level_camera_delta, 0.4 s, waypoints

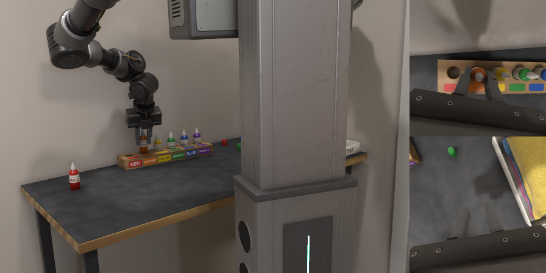R 207 297 1422, -7 98 19, 93 0 36, 30. L -223 345 1435, -13 91 38, 94 0 33, 27. Base. Camera 425, -1 23 97, 100 4 0

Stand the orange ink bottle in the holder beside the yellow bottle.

R500500500 L500510500500500500497 B500500500
